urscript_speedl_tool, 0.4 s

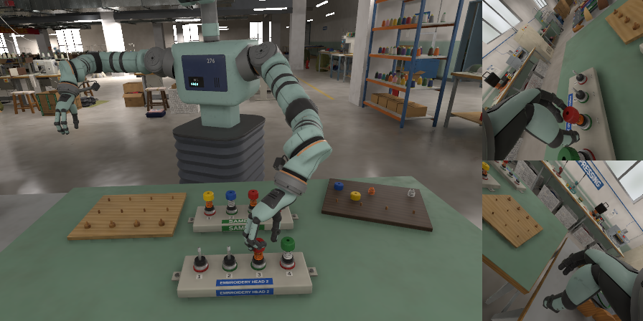R -586 251 962, -1 100 0, -7 0 -100, 50, tips 12 8 105, 20 71 106, 5 70 106. L 34 372 483, -1 100 -1, 80 1 60, 31, tips 13 -15 105, 20 -68 105, 4 -49 96. Base. Camera 457, -1 37 93, 100 3 0

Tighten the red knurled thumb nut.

speedl(in_tool([-0.005, 0.006, 0.004, 0.00, 0.00, 0.00]), a=5) # right
rq_move(95) # right
set_thumb([0.000, 0.000, 0.000]) # right
set_index([0.000, 0.000, 0.000]) # right
set_middle([0.000, 0.000, 0.000]) # right
speedl(in_tool([0.000, -0.008, 0.007, 0.00, 0.00, -0.32]), a=5) # left
rq_move(91) # left
set_thumb([0.000, 0.000, 0.000]) # left
set_index([0.000, 0.005, 0.002]) # left
set_middle([0.001, -0.007, 0.000]) # left
set_base([-0.001, 0.000, -0.005])
